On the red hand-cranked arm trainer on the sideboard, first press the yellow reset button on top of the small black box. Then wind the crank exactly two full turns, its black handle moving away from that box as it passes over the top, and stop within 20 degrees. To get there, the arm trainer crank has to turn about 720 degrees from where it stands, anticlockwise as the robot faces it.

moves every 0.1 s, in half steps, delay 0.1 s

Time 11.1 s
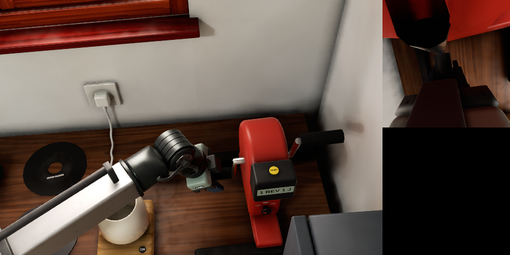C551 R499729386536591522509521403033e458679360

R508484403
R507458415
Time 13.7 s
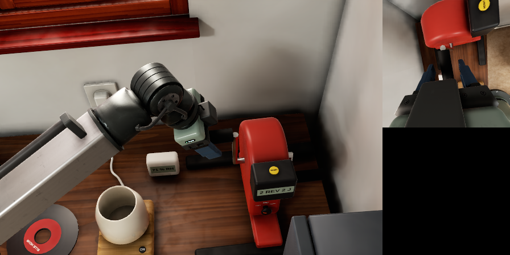C551 R497672382536590523509521403068e456627356

R461426476
R459430474
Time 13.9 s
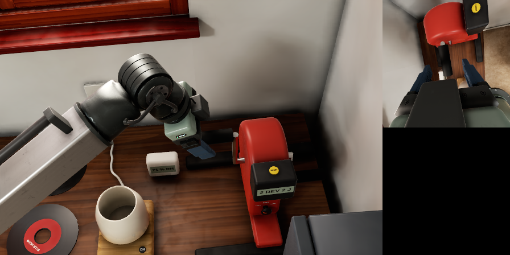C551 R492663379536590523509521403086e452620353

R459436474
R461440474
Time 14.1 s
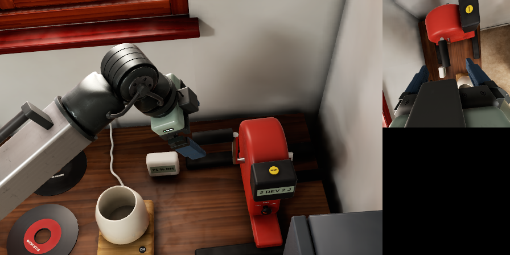C551 R488656376536590523509521403094e447614350

R468456479
R478472486
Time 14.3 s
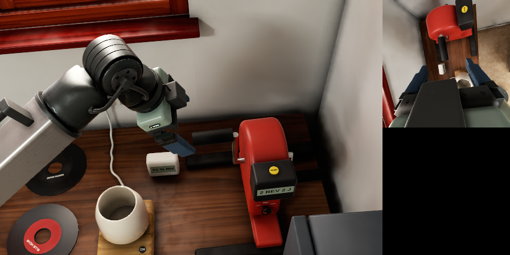C551 R484651374536590523509521403094e444609348

R489490493
R498496498
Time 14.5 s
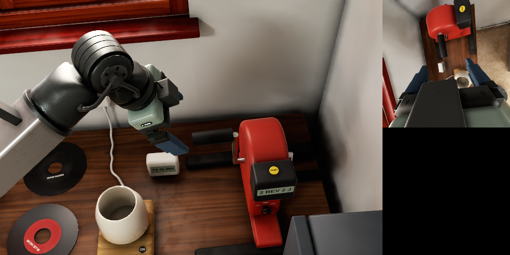C551 R483650373536590523509521403094e443608347

hold
hold
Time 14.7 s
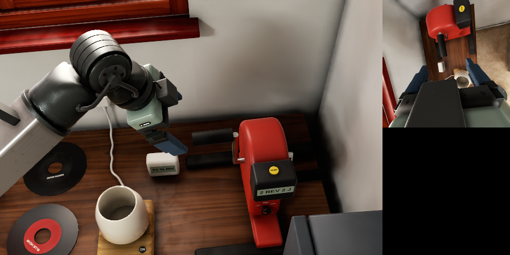C551 R483649373536590523509521403094e443608347

hold
hold
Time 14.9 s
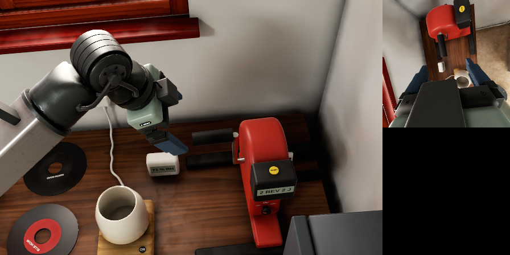C551 R483649373536590523509521403094e443608347

hold
hold
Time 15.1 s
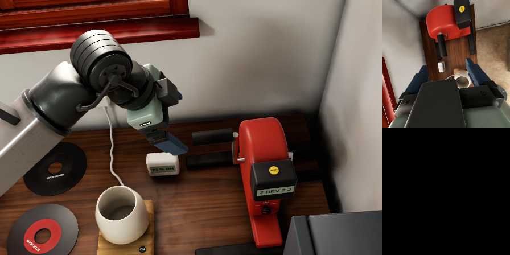C551 R483649373536590523509521403094e443608347

hold
hold
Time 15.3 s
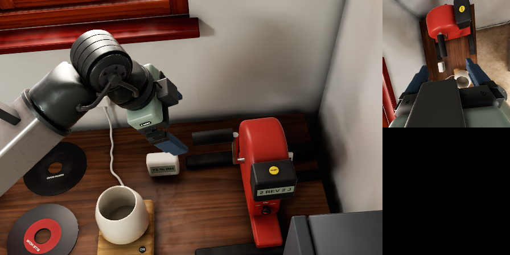C551 R483649373536590523509521403094e443608347

hold
hold
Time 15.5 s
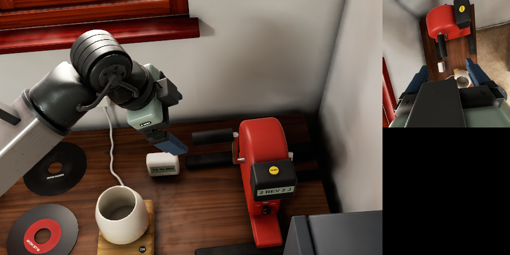C551 R483649373536590523509521403094e443608347

done
